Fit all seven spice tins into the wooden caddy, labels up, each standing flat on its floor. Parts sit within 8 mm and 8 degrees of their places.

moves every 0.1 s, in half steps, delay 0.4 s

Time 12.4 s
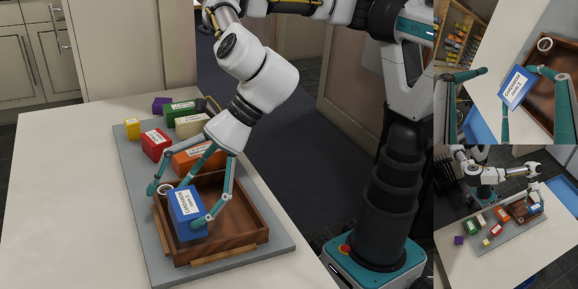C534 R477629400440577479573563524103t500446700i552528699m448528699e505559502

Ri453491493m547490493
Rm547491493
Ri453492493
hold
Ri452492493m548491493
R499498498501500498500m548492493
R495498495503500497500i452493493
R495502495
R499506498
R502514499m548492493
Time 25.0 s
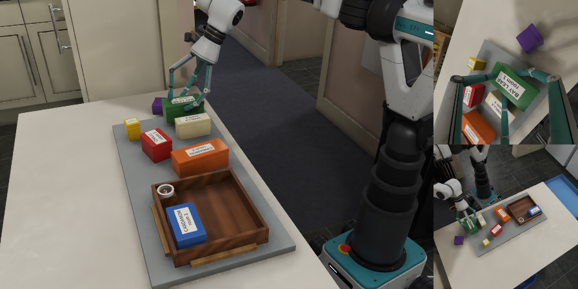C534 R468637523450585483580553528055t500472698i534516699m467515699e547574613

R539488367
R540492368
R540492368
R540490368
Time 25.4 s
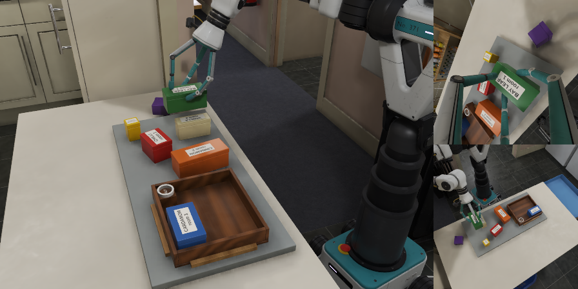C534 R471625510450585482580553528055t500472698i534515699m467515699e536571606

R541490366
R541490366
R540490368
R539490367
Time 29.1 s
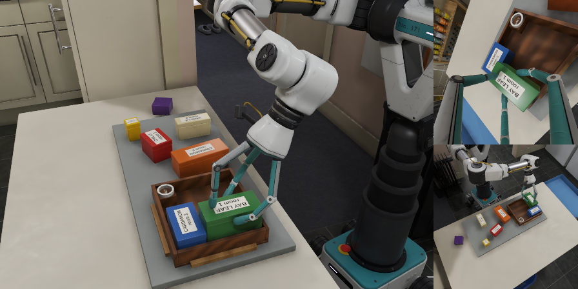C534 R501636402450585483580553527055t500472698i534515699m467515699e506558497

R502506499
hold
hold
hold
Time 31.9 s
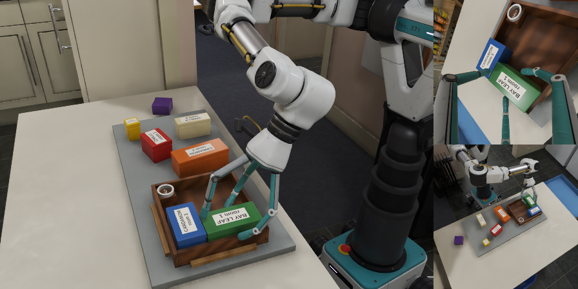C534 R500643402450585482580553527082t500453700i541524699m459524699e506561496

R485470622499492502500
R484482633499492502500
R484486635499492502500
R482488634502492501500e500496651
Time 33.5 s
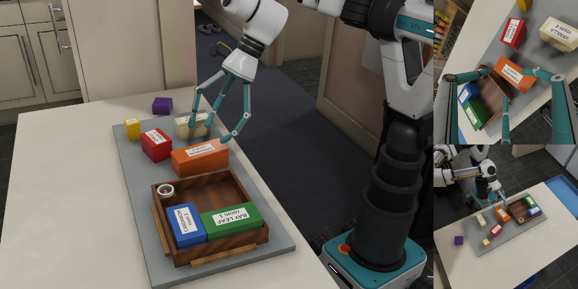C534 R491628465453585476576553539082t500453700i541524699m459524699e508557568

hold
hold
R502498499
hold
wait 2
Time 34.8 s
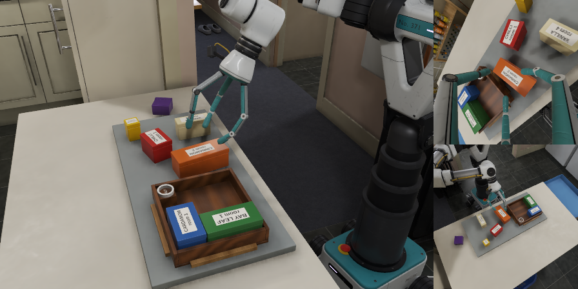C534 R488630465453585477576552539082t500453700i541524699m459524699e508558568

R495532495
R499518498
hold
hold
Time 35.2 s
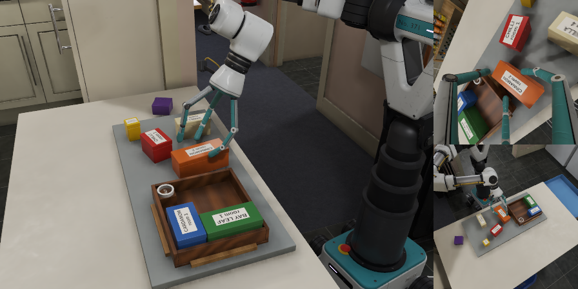C534 R484637463453585476576552539082t500453700i541524699m459524699e507562567

R502498499
hold
hold
hold
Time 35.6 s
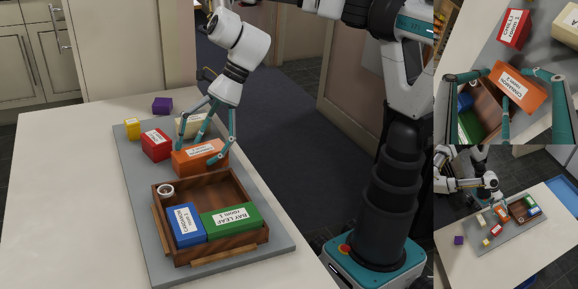C534 R482643462453585476576552539082t500453700i541524699m459524699e507564566

R504498499t500503500i498499500m502499500
Rt500508500i493496500m507496500
R506498502t500512500i490494500m510494500
R506500502t500512500i490494500m510494500
Rt500501500i498499500m501499500
R506500500t500501499i495498499m505498499
Rt500502498i491496498m508497498e502496507
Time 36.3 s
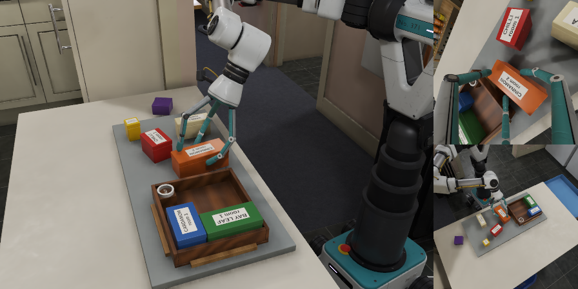C534 R483643462453585476576552539073t500458700i537521699m463521699e507564566

Ri491496498
R504498499t500507499i488495498m512495498
hold
hold
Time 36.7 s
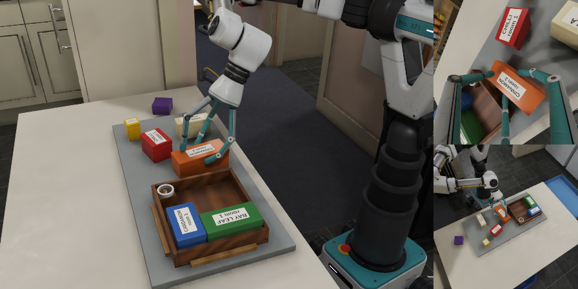C534 R483644462453585476576553539062t500464699i534518699m466518699e507565566

hold
Ri488497498
hold
hold
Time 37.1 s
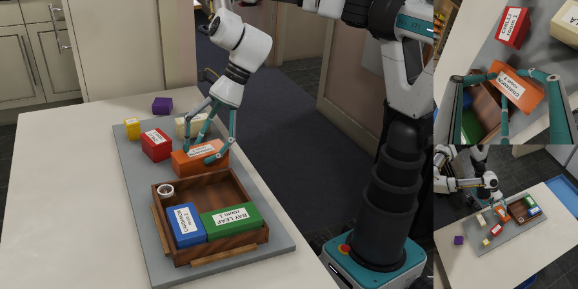C534 R483644463453585476576552539055t500472698i533516699m467515699e507564566

R504476499
R504456499500498500500
R505432495499490502500
R509424490500480500500
R511436482500468500500
R512460478500460500500e515490529
R513480475500456500500e512500524
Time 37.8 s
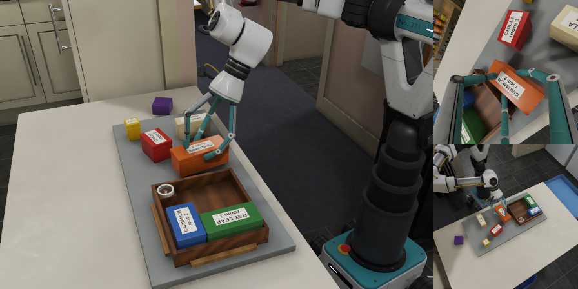C534 R483641462453585476576553539055t500472698i533516699m467515699e507563567

R513486475500456500500
R514488473498456499500
R514486473498456499500
R514488473498454499500
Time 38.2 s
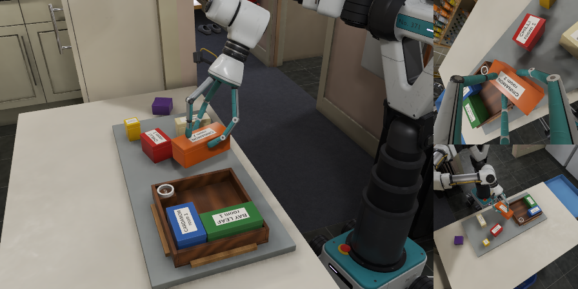C534 R485630459459585467567553553055t500472698i533516699m467515699e509560570

R514488473500454500500
R513488475500454500500
R513488475499456502500
R512488472498456501500
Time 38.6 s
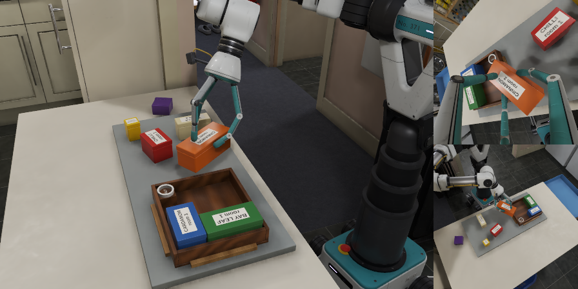C534 R488629454469585457550553569055t500472698i533516699m467515699e510561573

R512490470498454499500e495512495
R512488470498454499500e493510488
R512488470500454500500
R514488473500456500500
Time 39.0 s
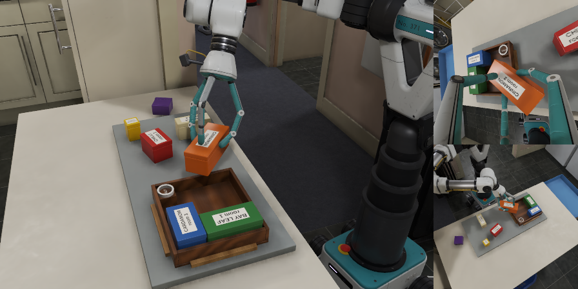C534 R490627449480585451532552579055t500472698i533515699m467515699e510563573

R512488470500456500500
R514488471500456500500
R515490469500456500500
R519492462500460500500
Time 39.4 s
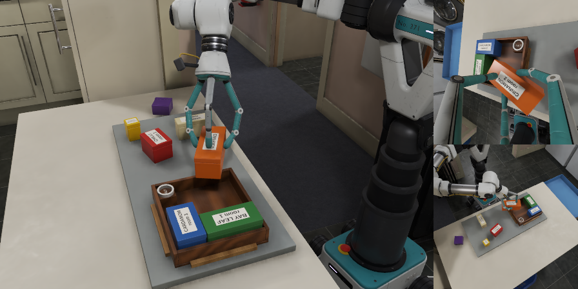C534 R493626444497585447507553585055t500472698i533516699m467515699e508565570

R523496454498466499500
R527502445500478500500
R530504444499488502500
R528506452499494502500e490498460
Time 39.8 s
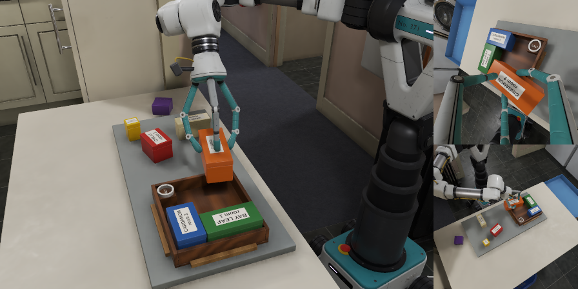C534 R496624438511585449484553584055t500472698i533516699m467515699e506567564

R522504467
R511502482
hold
R502498499
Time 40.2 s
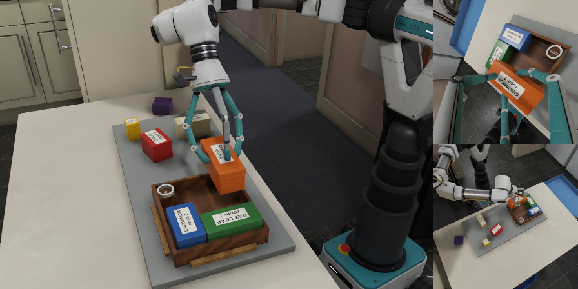C534 R500625431517585450474553581055t500472698i533516699m467515699e503568554

hold
hold
hold
hold
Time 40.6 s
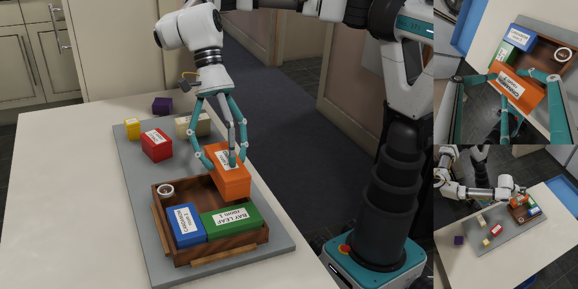C534 R502626426518585450472553580055t500472698i533516699m467515699e502568550

R504502501
R505508504500502500500
R505516505
R505522504
R504526499
R505528497
R505530497
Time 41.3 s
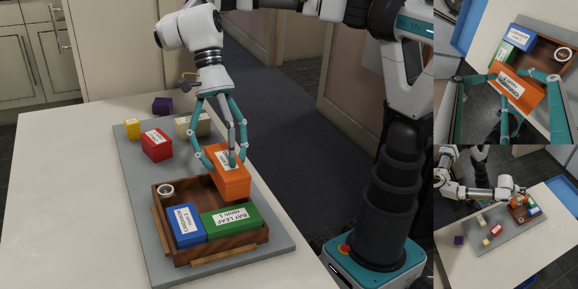C534 R502626426518585450472553580055t500472698i533516699m467515699e502568551

R504532499
R506532500
R506530502
R505528504
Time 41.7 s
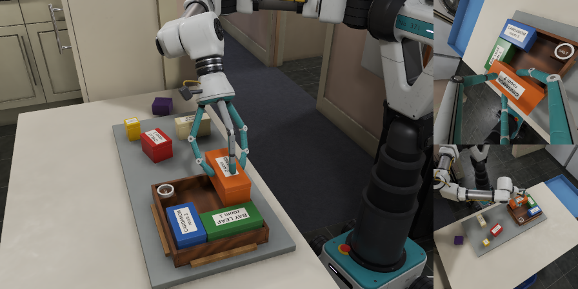C534 R503631427517585450473553580055t500472698i533516699m467515699e502570551

R505528504
R504522501
R504516499
hold
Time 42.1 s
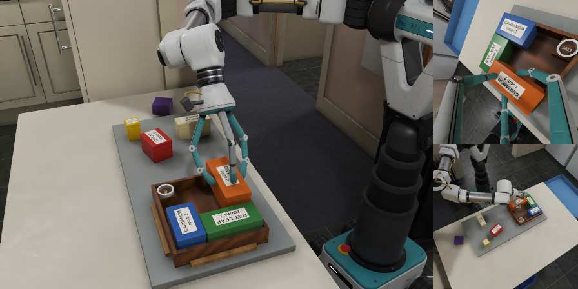C534 R503638427517585450473553580055t500472698i533516699m467515699e502573551

hold
hold
R502496499
R503496497t500495501i493500499m507500499
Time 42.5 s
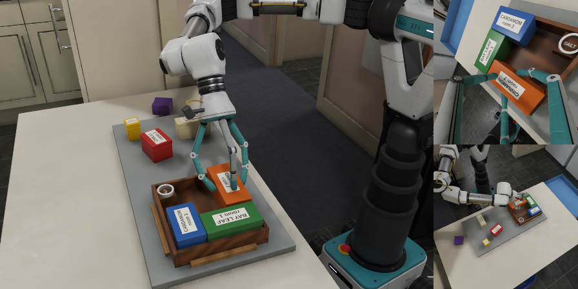C534 R503642427517585450473553580055t500472698i533516699m467515699e502575552

R504494495t500487501i501505500m498505500
Rt500482502i507508501m493508501
Rt500486501i508507500m492508500
Ri507505500
R504498499i502501500m498501500
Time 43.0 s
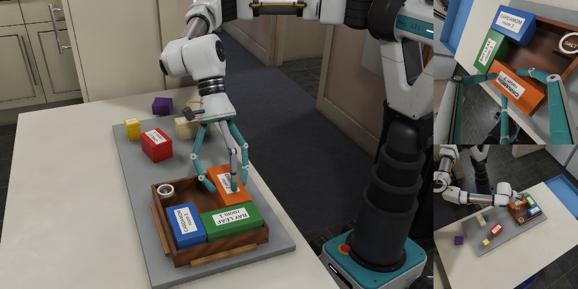C534 R503643427517585450473553580055t500471698i533516699m467515699e502575551

hold
hold
hold
hold
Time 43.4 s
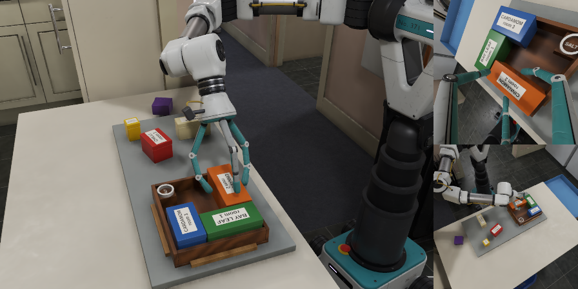C534 R504642427517585450473553580082t500453699i541524699m459524699e502575551

R502478499t500506500i495497500m505497500
R499456502502502501500t500511500i490494500m510494500
R488440520503510503500t500505499i494496499m506496499e505464520
R477438539505522504500t500515497i480489496m520489496
R465448561505534505500t500503500i498499500m502499500
R456460575506540508500t500509499i489494498m510494498
R451470580506544510500t500496502i507504502m493504502
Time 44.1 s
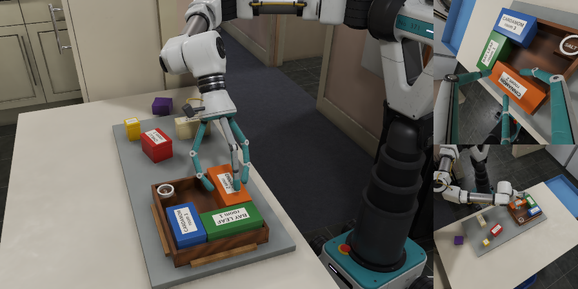C534 R504639427517585450473553581071t500459700i536521700m464521700e502574551

R451472582504544509500t500497501
R451474580502544509500
R451474582500544508500e535484570
R449476581497546510500e537488568
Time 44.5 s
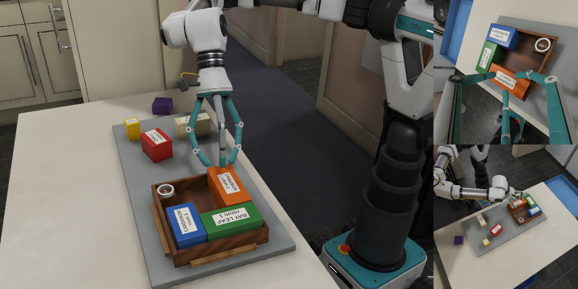C534 R497630436506587450486550586049t500467698i526515698m474515698e504567560

R449478581495546509500e541494571
R448480583496546507500e540504567
R448482583494544507500e541508563
R446486585495544505500e540510559
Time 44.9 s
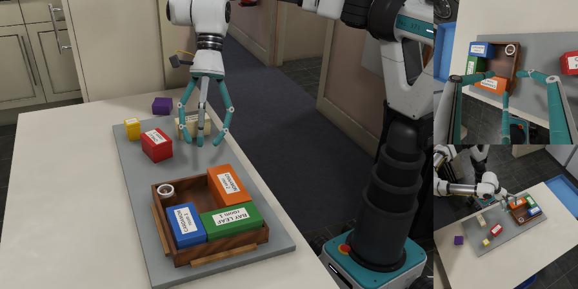C534 R486626450488587452507549587057t500465699i530517699m470517699e510563573

R444488584493546504500e542512559
R443490586491546504500e541512553
R443492586491546504500e541514549
R443494588489544503500e541514547
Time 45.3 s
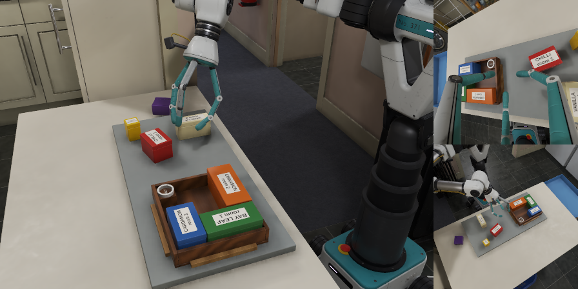C534 R476623465471584455528553580058t500465699i530517699m470517699e517563584

R443496586489544503500
R446496585487542503500
R450496577486540505500
R457496567488534505500
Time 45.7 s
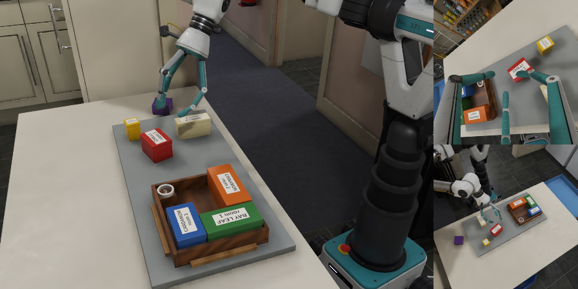C534 R464621481458581460548557567058t500465699i530517699m470517699e524565594

R464496554491526504500
R474496541493520502500
R482496528495514503500
hold
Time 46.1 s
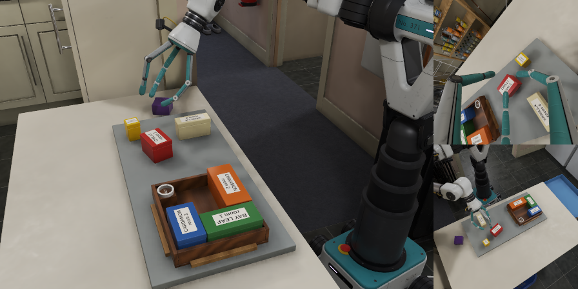C534 R453621496447578466562563547058t500465699i530517699m470517699e530567601

hold
hold
hold
R504498499500500500500
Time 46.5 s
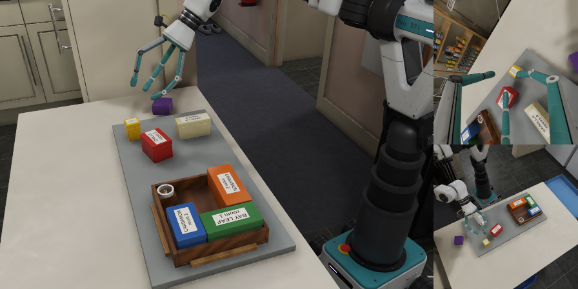C534 R447620505441575470566566535058t500465699i530517699m470517699e534569604

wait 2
R493512496
R480530490
R465554482498502499500
R458568478
R458570478
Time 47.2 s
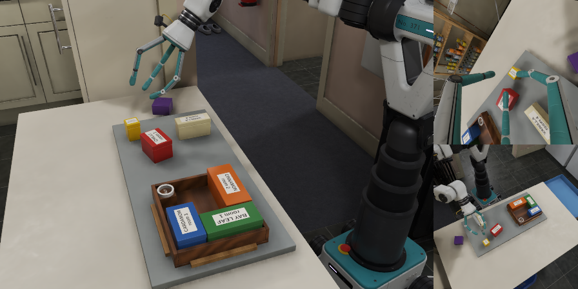C534 R446620506441575470566567534058t500465699i530517699m470517699e534569604

R464564482499502502500
R473556486e477504477
R482548489e484504483
R489540493e487504486
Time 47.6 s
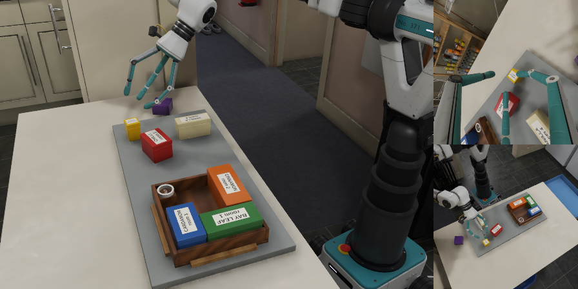C534 R442627504441575470567566534058t500465699i530517699m470517699e530569601

R495530495e492506492
R499516498e495504495
hold
hold
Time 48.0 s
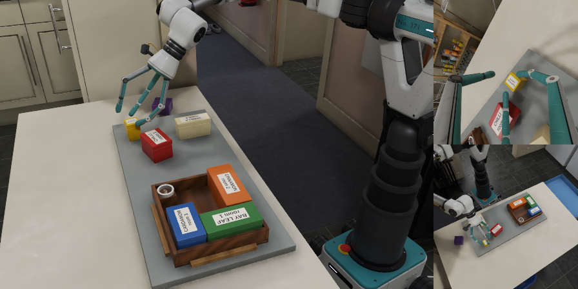C534 R435639501440574470567567533058t500465699i530517699m470517699e526570596

R502498499
hold
hold
hold
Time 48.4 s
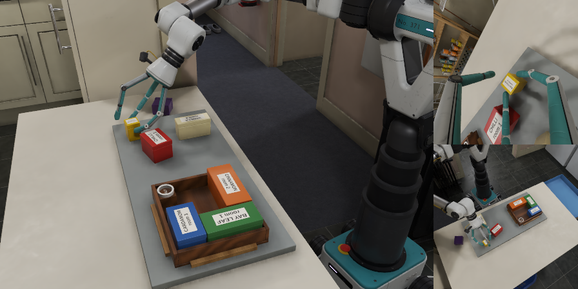C534 R434644500440574470567567533058t500465699i530517699m470517699e525571595

R504498499t500503500i498499500m502499500
R506498500t500508500i493496500m507496500
R506500500t500512500i490494500m510494500
Rt500512500i490494500m510494500
R506500500t500502499i497498499m503499499
Rt500502498i492497497m507497497
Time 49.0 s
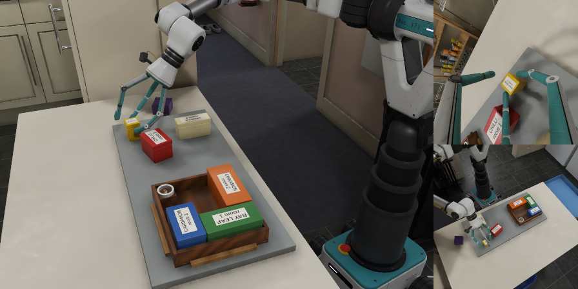C534 R434644500440574470567567533057t500465699i530517699m470517699e525571595

Rt500502498i490496497m509496497
R504498501t500506498i488495497m511495497
R504498501t500505500
Rt500503500
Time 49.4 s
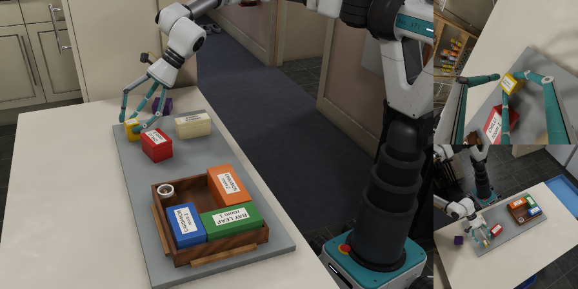C534 R434644500440574470567567532037t500478699i524512700m476512700e525571595

hold
hold
hold
R502478499
